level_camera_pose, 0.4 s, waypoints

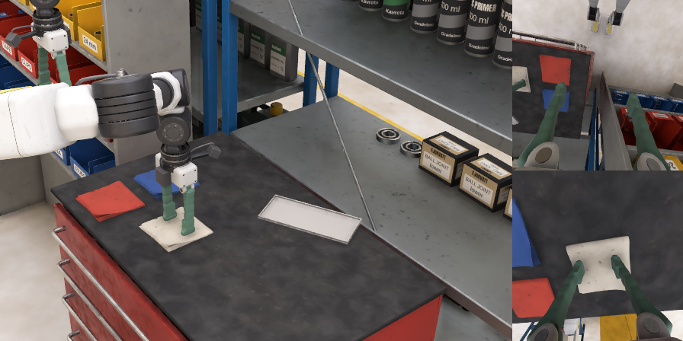R -152 1024 1423, 1 100 1, 63 0 -78, 56. L -452 815 1645, 0 100 0, -60 0 80, 124. Camera 1043, 1 53 85, 100 -2 0
R462756606501600501563500422056 L387704661500600500440500580124

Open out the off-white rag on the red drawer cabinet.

R453757595500600500559500419056
